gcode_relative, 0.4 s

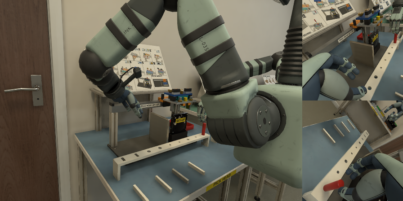R 401 -138 147, 0 0 -100, 0 100 0, 26, tips 12 20 105, 20 59 106, 6 59 105, -9 34 55. L 376 266 235, -29 -49 -82, -86 50 1, 24, tips 12 -21 104, 19 -58 105, 5 -58 105, -8 -34 55. Base. Camera -97 568 401, 79 -58 -21, -58 -81 5

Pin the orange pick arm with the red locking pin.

T1 G91 G1 X0.1 Y-1.2 Z-17.7 A0.0 B-0.1 C-2.0 S25.5
